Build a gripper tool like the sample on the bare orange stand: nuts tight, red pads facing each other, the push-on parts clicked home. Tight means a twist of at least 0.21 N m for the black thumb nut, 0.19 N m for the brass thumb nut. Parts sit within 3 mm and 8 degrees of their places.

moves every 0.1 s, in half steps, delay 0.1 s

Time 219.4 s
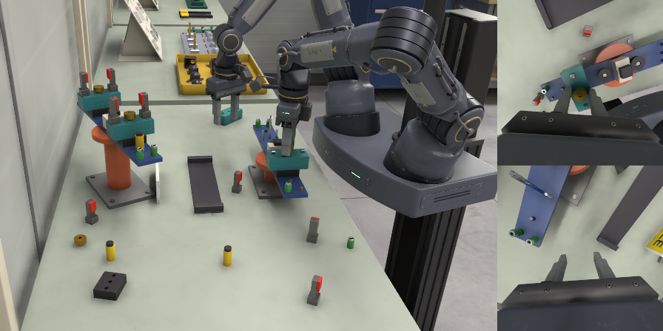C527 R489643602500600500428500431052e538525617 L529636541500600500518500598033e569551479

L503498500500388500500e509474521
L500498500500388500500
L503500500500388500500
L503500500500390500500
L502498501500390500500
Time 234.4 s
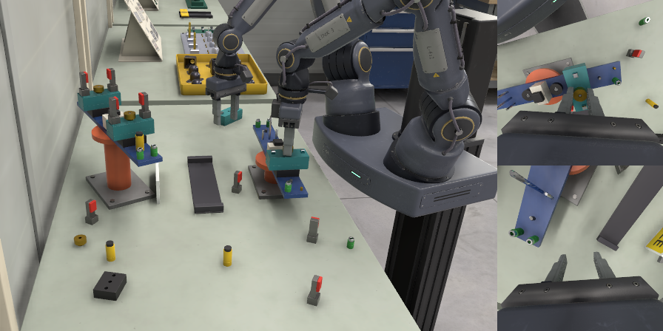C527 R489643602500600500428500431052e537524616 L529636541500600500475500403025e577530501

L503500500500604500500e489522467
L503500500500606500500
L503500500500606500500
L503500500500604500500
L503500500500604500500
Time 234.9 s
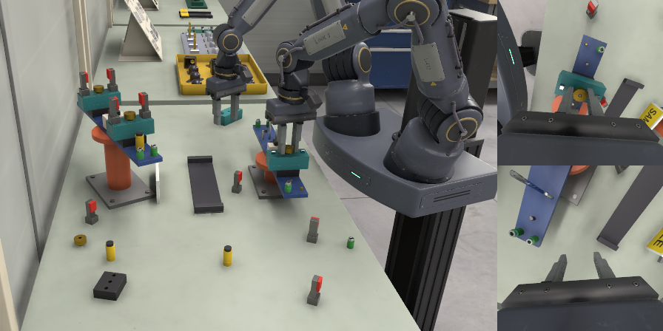C527 R489643602500600500428500431052e538524617 L529636541500600500405500469025e575536493

L503500500500606500500
L504500501500606500500
L504500501500606500500e485530470
L504500501500606500500
L504500501500606500500
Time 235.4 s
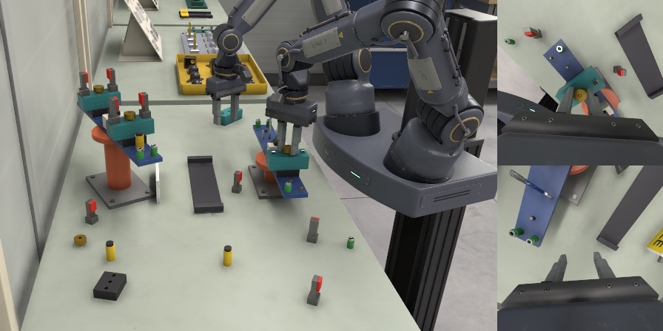C527 R489643602500600500428500431052e538524616 L529636541500600500421500562025e572542486

L504500501500602500500
L504500501500592500500
L506500499500574500500
L506500499500560500500
L506500499498548499500e490522486
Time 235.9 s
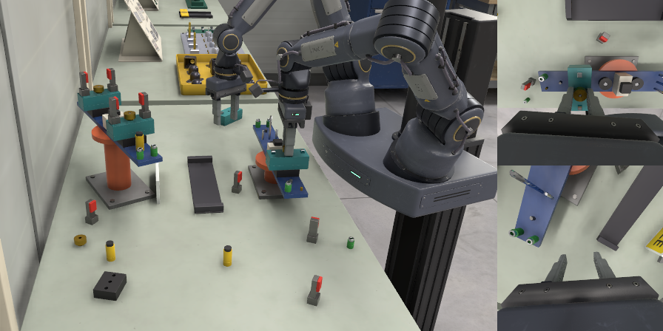C527 R489643602500600500428500431052e538524616 L529636541499600500498500600025e569548480

L506500499498540499500
L506500499500532497500
L504500498501522498500
L503500500500510500500
L503500500
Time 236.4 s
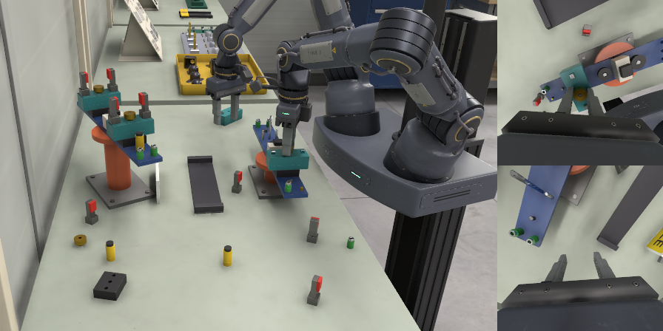C527 R489643603500600500428500431052e538524617 L529636541500600500531500595025e568552478

hold
hold
L503500500500508500500
L503500500500520500500
L503500500500528500500
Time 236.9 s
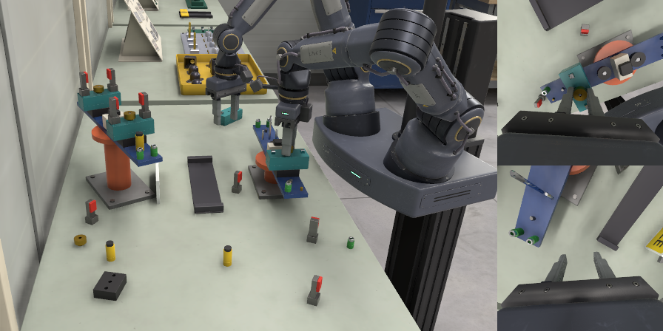C527 R489643602500600500428500431052e538524616 L529636541500600500535500594025e568552478

L503500500500528500500
L503500500500520500500
hold
hold
L502500501500514500500
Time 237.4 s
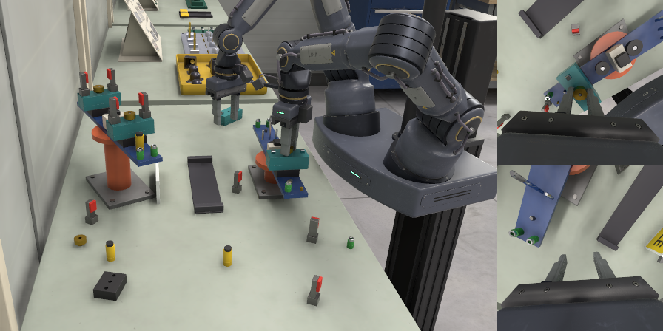C527 R489643602500600500428500431052e538524616 L529636541500600500551500586024e567554477

L502500501500528500500
L502500501500532500500
L502500501500530500500
L502500501500518500500
hold
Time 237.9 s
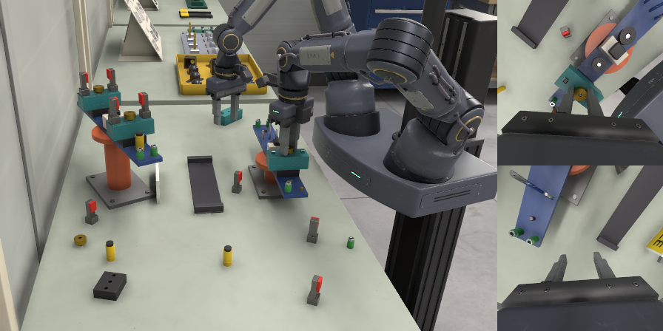C527 R489643602500600500428500431052e538524616 L529636541500600500569500573023e567555476

hold
L503500500500502500510
hold
hold
hold
L502494501
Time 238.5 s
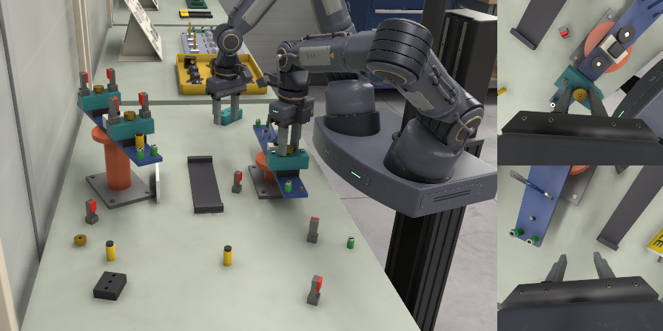C527 R489643602500600500428500431052e538524616 L529636541500600500570500572033e566556476

L501470498500496500500
L499446492500488500500
L484452467500470500500
L471468440500454500500
L467486430500444500500e531494480
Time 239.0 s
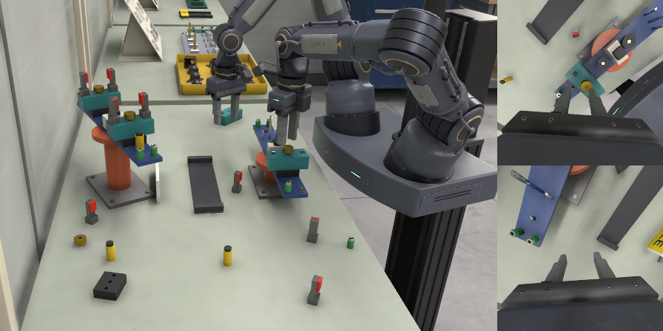C527 R489643603500600500428500431052e538524616 L527627536500600500558500582033e571552475

L468498431499438502500e523498485
L467508430499434502500
L463514424500436500500
L459518417500438500500
L456522407499436502500
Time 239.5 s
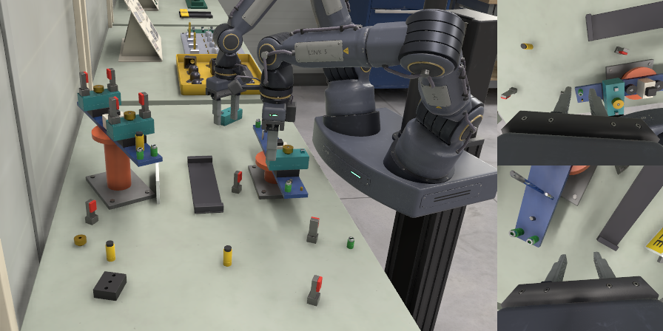C527 R489643602500600500428500431052e538524616 L517629516500600501502499600033e578551471

L457524408499436502500
L457526408498436499500
L460528418500436500500
L465528428499438502500e485526490
L469532436499438502500
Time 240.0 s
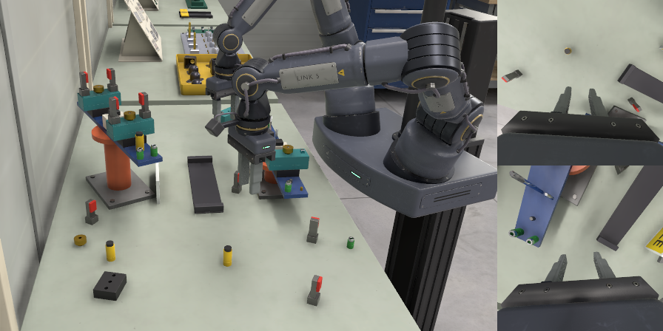C527 R489643602500600500428500431052e538524616 L505636492501600501444500583033e577555468

L471538440497438500500
L472552446497442500500
L476564451499448502500
L486562468499460502500
L495550487500472500500
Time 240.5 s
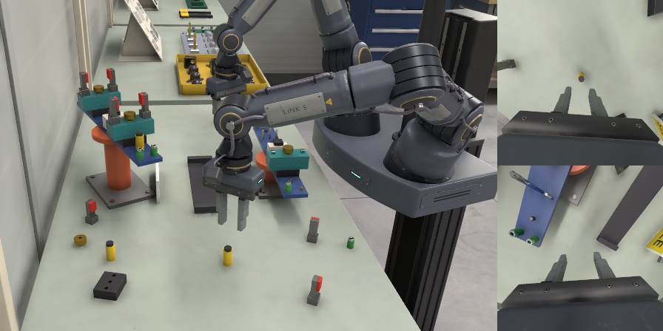C527 R489643602500600500428500431052e538524617 L498650476500600500410500543033e571563466

L498530499
L502514501499498502500
L502502501499500502500
hold
L502498501
hold
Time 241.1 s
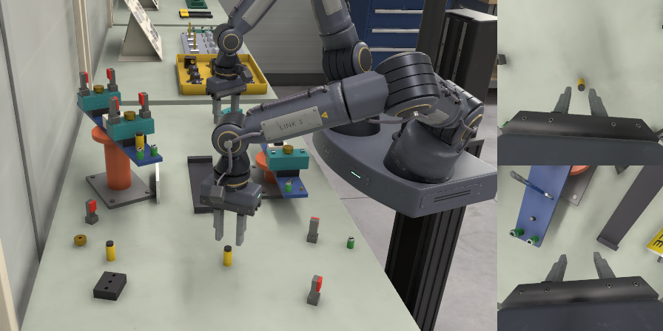C527 R489643602500600500428500431052e538524617 L497656476500600500406500535033e569567466

hold
hold
hold
L500498503
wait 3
L500512500
L500526500
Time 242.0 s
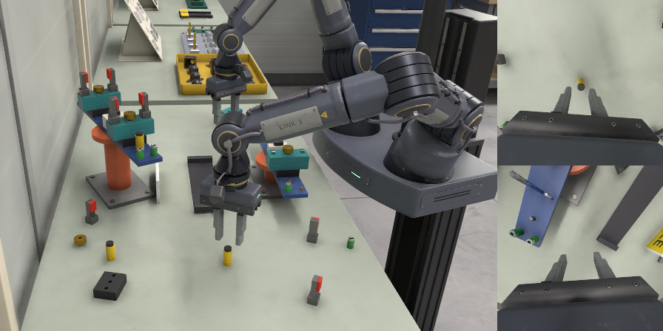C527 R489643602500600500428500431052e538524617 L497656476500600500406500535033e569567466

L500526500
L502518501
hold
hold
hold
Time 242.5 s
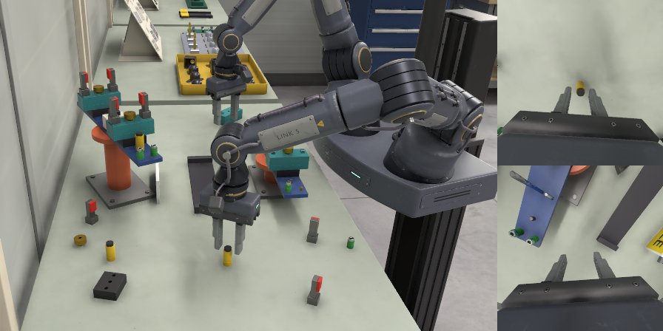C527 R489643602500600500428500431052e538524617 L497662476500600500406500535033e567570466

L502500501500500500467
hold
L502498501
hold
hold
hold
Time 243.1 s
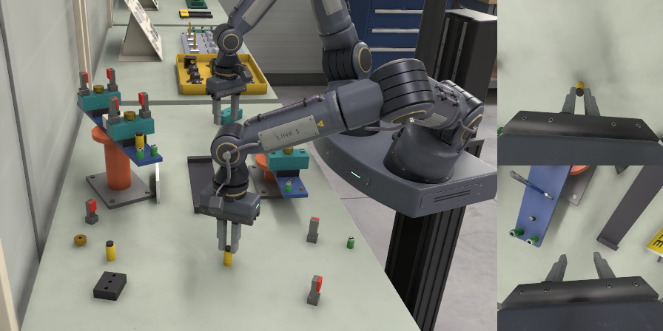C527 R489643602500600500428500431052e538524617 L497662476500600500406500535014e567570466

hold
hold
L502470501500496500500e506492499
L502440504500492500500e513476502
L509416509500488500500
L513406516500486500500
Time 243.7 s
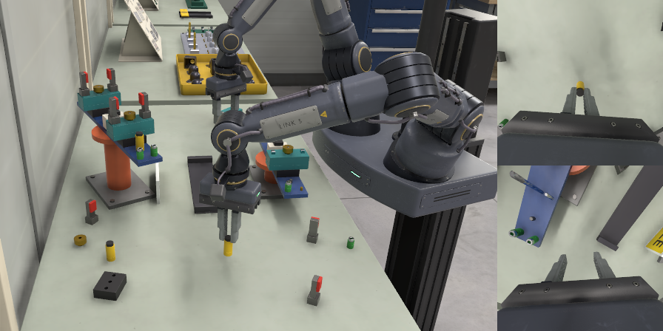C527 R489643602500600500428500431052e538524616 L497653476500600500405500531013e569567466

L521404530500482500500
L529414543500480500500
L538426557500480500500
L548442571501480498500
L554466580501482498500
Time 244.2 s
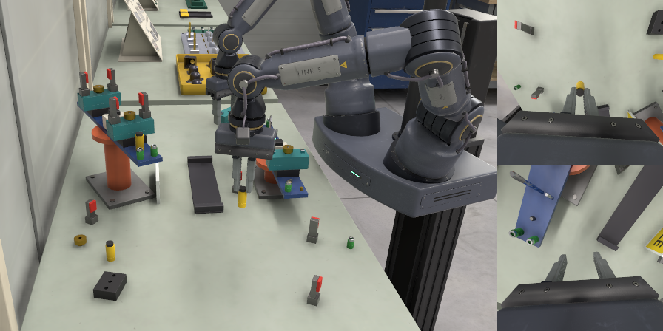C527 R489643602500600500428500431052e537524616 L504630487499600500401500514013e577551471

L556482584500484500500e525466520
L558492588500484500500
L559498586501484498500
L559502586501484498500
L557506585500482500500
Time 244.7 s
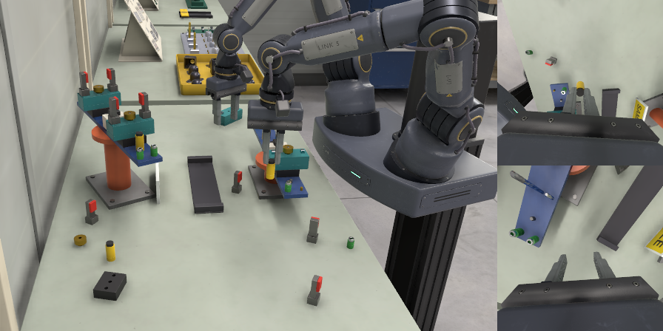C527 R489643602500600500428500431052e538524616 L519627511500600500400500498013e584540478

L555516578500482500500
L549526569503484500500
L534534549503488500500
L519534528500494500500
L511528513500498500500
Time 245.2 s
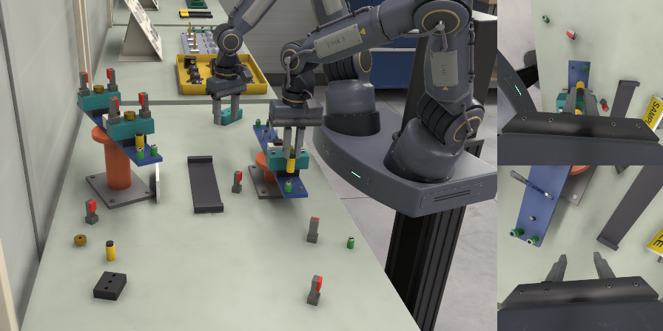C527 R489643602500600500428500431052e537524616 L531634528500600500401500484013e584536484

L505518503
L503510500
L502506501
L502504501
hold
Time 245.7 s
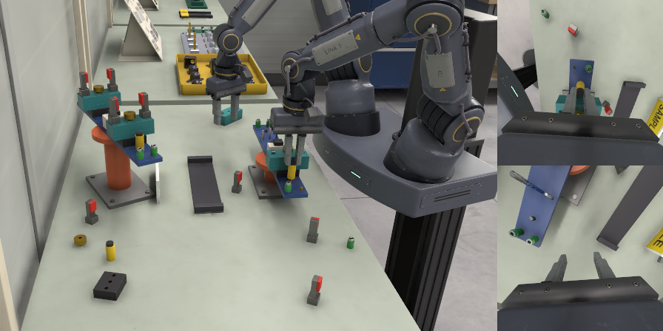C527 R489643602500600500428500431052e537524616 L531638529500600500401500484013e581537485

hold
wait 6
L502502501
L502506501
L503510500
L503508500
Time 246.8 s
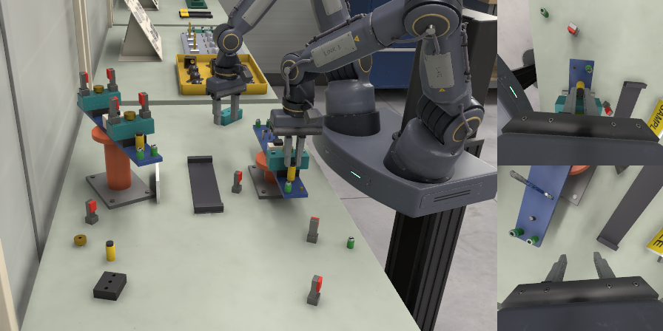C527 R489643602500600500428500431052e537524616 L531639529500600500401500484013e580538485

L502504501
hold
hold
hold
L501508498
L503516500
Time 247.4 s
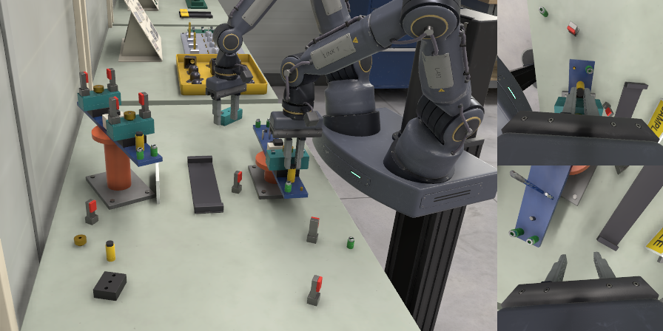C527 R489643602500600500428500431052e537524616 L531640529500600500401500484013e579538485

L502516501e487512493
L503518500
L503520500
L503518500
L503506500
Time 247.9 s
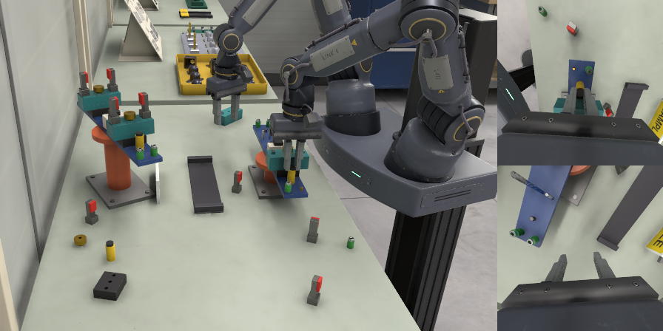C527 R489643602500600500428500431052e537524616 L531641529500600500401500484013e578539484

L503496500
L503494500
hold
hold
hold
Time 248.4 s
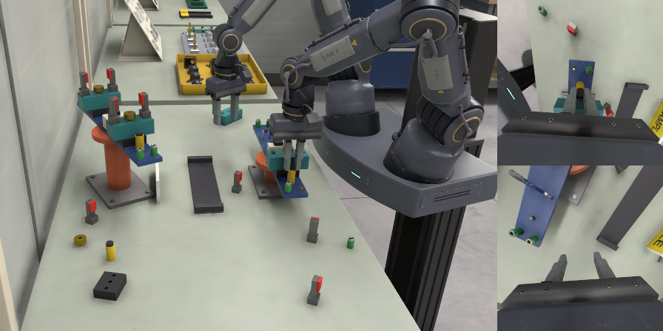C527 R489643602500600500428500431052e538525616 L531641529500600500401500484013e579539484

L503498500
hold
hold
hold
hold
hold
hold
hold
L503498500500500500510
L503498500500500500509
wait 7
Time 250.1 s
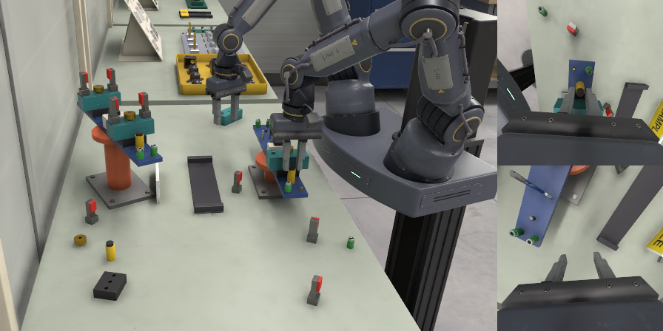C527 R489643602500600500428500431052e538524616 L531641529500600500401500484022e579539484

L503488490500496500500
L504468471500492500500
L506466450500482500500
L509484433500472500514
L510500414500464500500
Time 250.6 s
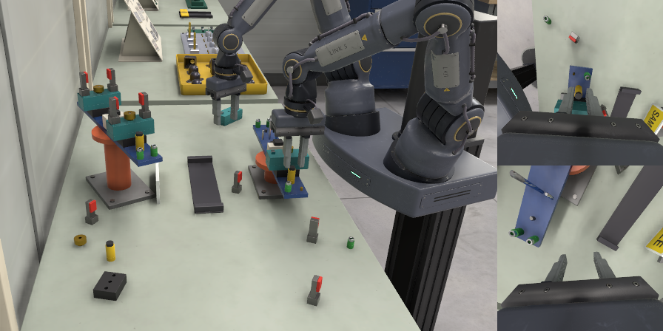C527 R489643602500600500428500431052e537524616 L532636523500600500403500477022e585536483

L508508403500464500500
L511510392500464500500
L512510390500464500500
L511510392498464499500
L510512389498464499500
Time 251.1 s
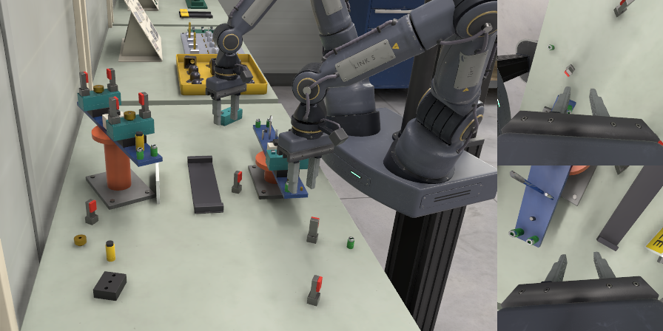C527 R489643602500600500428500431052e537524616 L534638496500600501416500446036e597535478

L511512392499464502500
L512514398499462502500e515516476
L509516408498462499500
L508518417498462499500
L509522423500466500500
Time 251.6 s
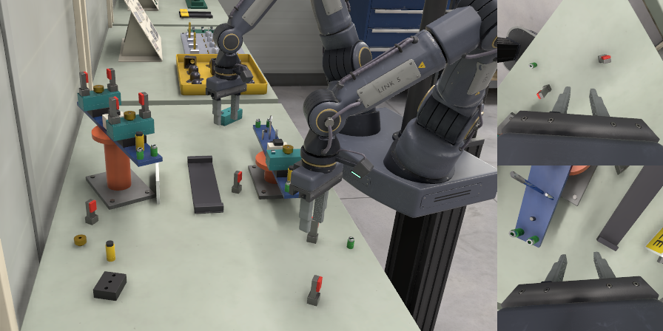C527 R489643602500600500428500431052e537524616 L537642468500600501440501420036e601539473

L507528424499472502500
L506536436499478502500
L505542462500484500500
L503534482498490499500
L502520494
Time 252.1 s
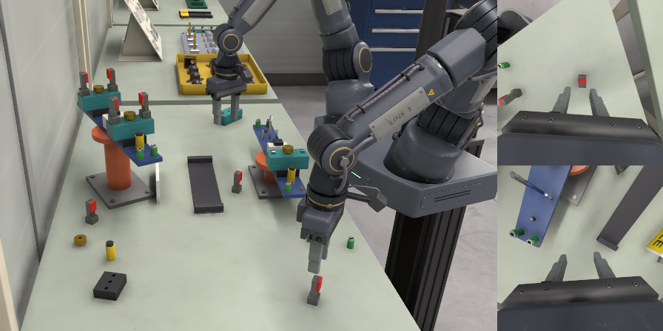C527 R489643602500600500428500431052e537524616 L538651450500600501461501408036e599545467

L502506501
L502500504
L500498503
hold
hold
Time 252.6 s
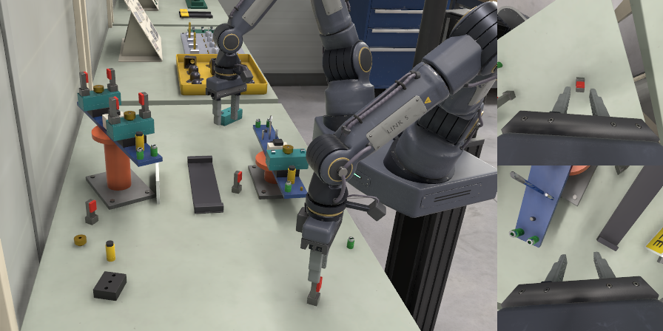C527 R489643602500600500428500431052e538524616 L538654449500600500463500407036e598547466

L502510501
L502528501
L500540503500498500500
L502544504
L503538502499498502500
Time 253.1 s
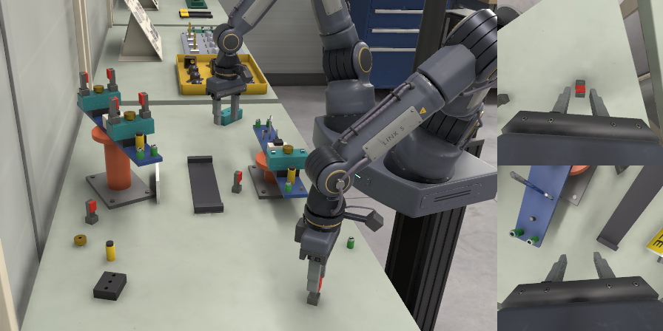C527 R489643602500600500428500431052e537524616 L538661450501600500464500407036e595549464

L502530501
L502516501
hold
hold
L502498501500500500464
hold
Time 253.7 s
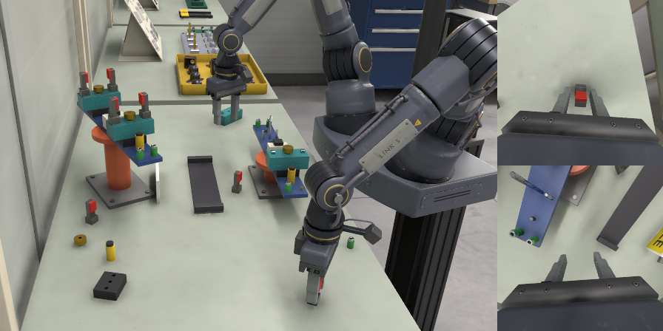C527 R489643602500600500428500431052e538524616 L538666450500600500464500407036e593552463

hold
hold
hold
hold
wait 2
L500470507500496500500
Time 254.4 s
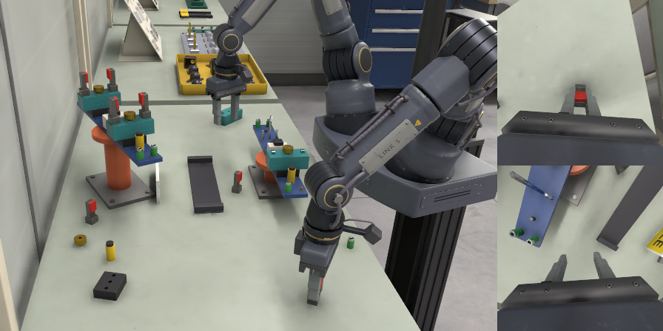C527 R489643602500600500428500431052e537524616 L538666450500600500464500407017e593553462

L497440518500494500500
L493424541500492500500e521458530
L491426565500488500500
L486434581500484500500
L485444590500482500500
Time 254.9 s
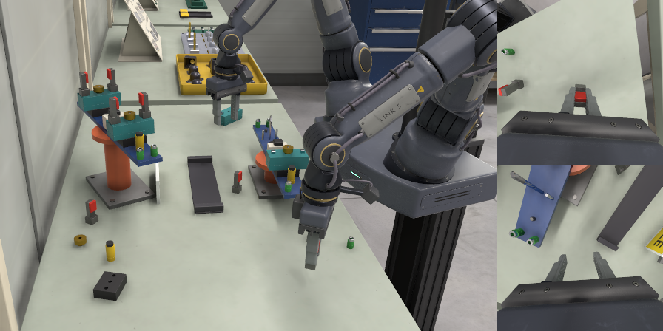C527 R489643602500600500428500431052e538525617 L536650460500600499472499404017e597544469

L483454596500482500500
L484460599503482500500
L484464599503482500500
L483466603500484500500
L483468603500486500500
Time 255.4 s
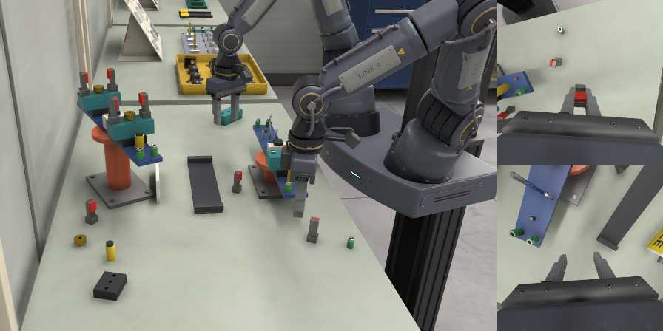C527 R489643602500600500428500431052e538525616 L531639486500600500489500401017e595535480

L482468605502486501500
L481470602502486501500
L482468605500486500500e469494527
L482468605500484500500e466498527
L484472602500484500500
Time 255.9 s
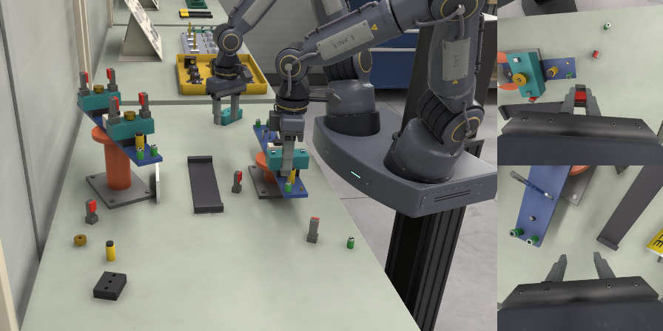C527 R489643602500600500428500431052e538524616 L526630514500600499503499400017e589531489

L485476597503484500500
L484480592502484501500
L488492572500488500500
L493506551500492500500
L497514525
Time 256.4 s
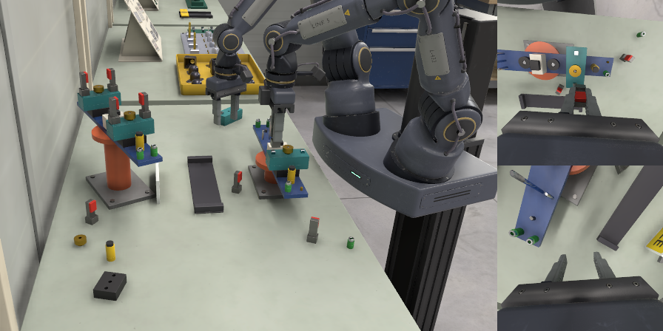C527 R489643603500600500428500431052e538525616 L521626538500600499516499401017e579531498

L500514507
L503510500
L503504500
L503502500
hold
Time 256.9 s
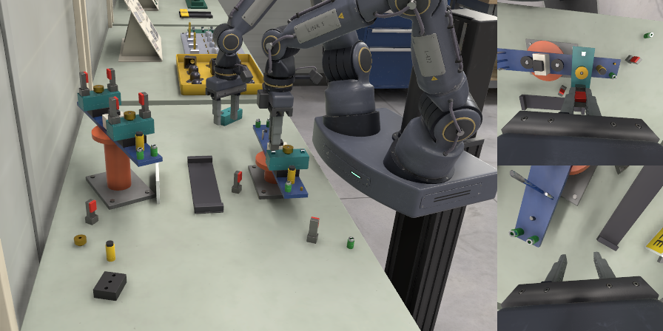C527 R489643602500600500428500431052e538525616 L521629540500600500517500401017e576532500

hold
hold
L501502498
L501506498
L501510498
L502508501
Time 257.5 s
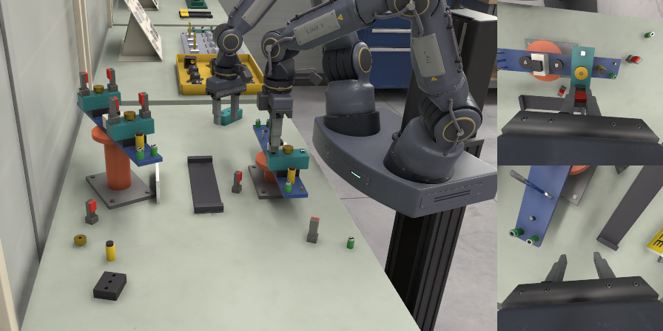C527 R489643602500600500428500431052e538525617 L520630540500600500517500401017e575532500

L502504501
hold
hold
L503508500
L503516500
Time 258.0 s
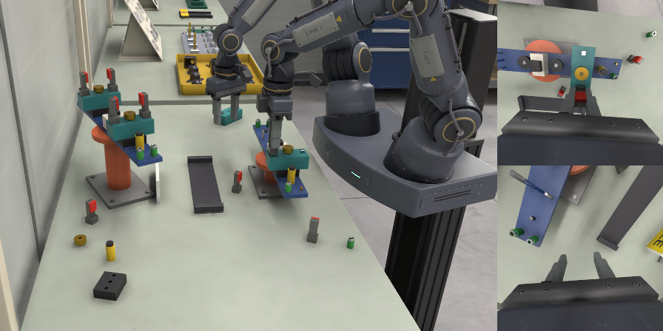C527 R489643602500600500428500431052e538525616 L520632540500600500517500401017e575533500

L503516500
L503520500
hold
L503518500
L503508500
L503498500
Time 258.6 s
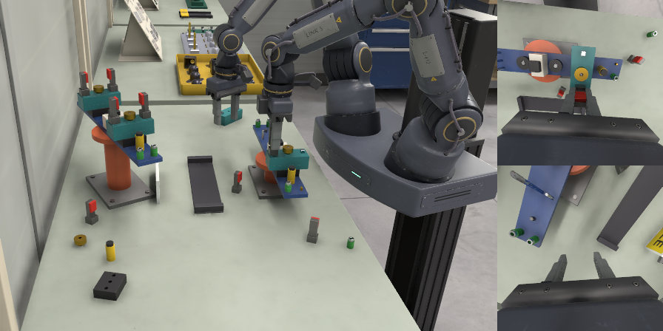C527 R489643602500600500428500431052e537525616 L520632540500600500517500401017e574533500

L503496500
hold
hold
hold
L502494501500500500510
L502494501500500500509
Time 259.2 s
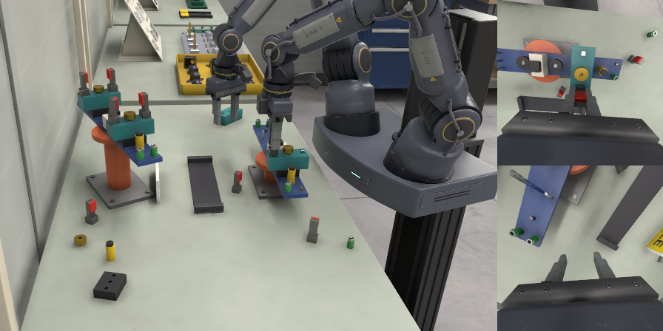C527 R489643602500600500428500431052e538525617 L520632540500600500517500401017e574533500

hold
hold
L503496500
L503472500
L504444498
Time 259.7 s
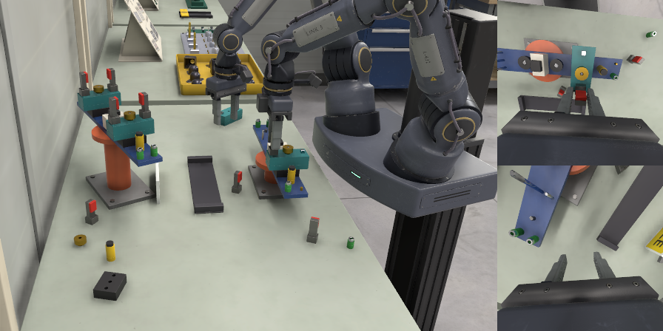C527 R489643602500600500428500431052e538525617 L520631540500600500517500401026e575533500

L510420493
L520416482
L542446459
L560480437500500500503
L568512428
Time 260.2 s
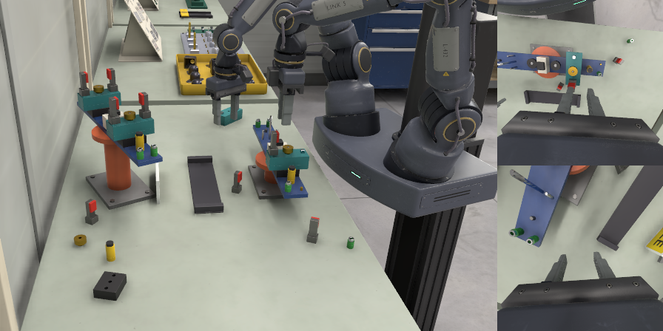C527 R489643603500600500428500431052e538525616 L526614533500600500517500401026e588527498

L571528428
L570538430
L568544433
L564546435
L564546435
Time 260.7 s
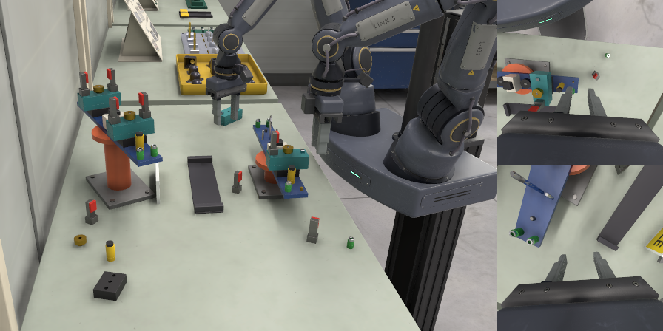C527 R489643602500600500428500431052e538525616 L545623514500600500517500401029e608524495

L561554438
L556562442
L549572449
L543582457
L531582470e454522457
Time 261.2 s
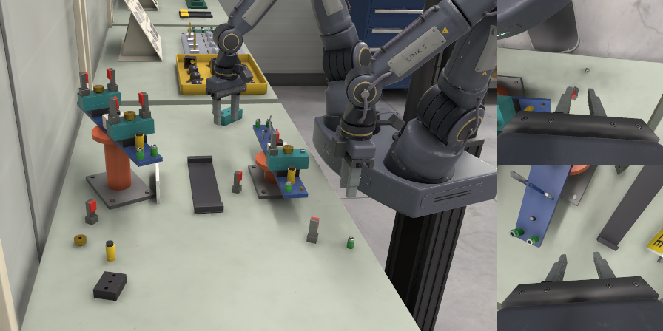C527 R489643602500600500428500431052e537525616 L560641499500600500517500401029e613524494

L521582481
L511568491
L507552497
L503528500
L502514501
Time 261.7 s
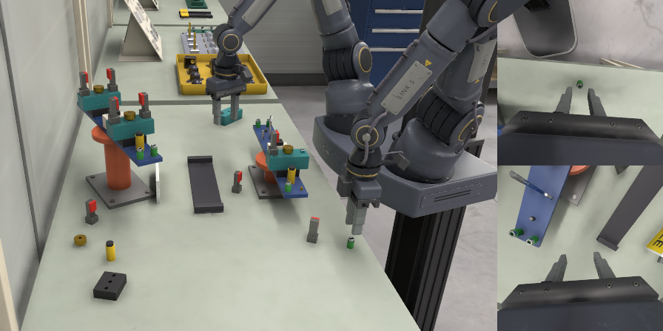C527 R489643602500600500428500431052e537524616 L564659495500600500517500401029e599531484

hold
hold
hold
L502512501
L503526502
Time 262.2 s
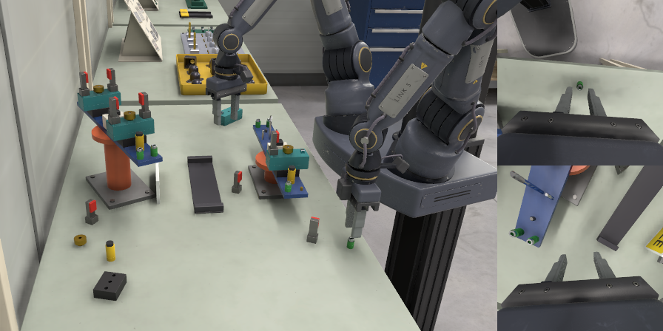C527 R489643602500600500428500431052e537524616 L563660495500600500517500401029e597532483

L502526504
L502518504
L502508501
L502502501
hold
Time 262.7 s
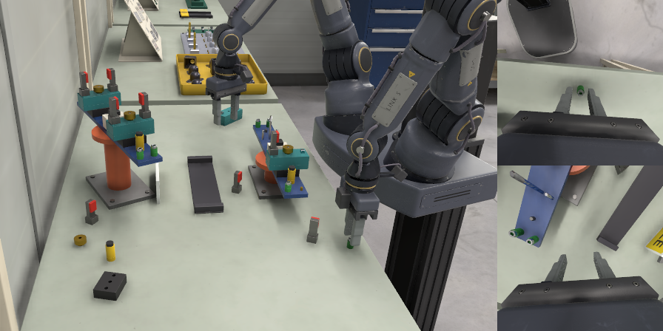C527 R489643602500600500428500431052e537524616 L564666495500600500517500401029e590535482

L502500501500500500471
hold
hold
hold
hold
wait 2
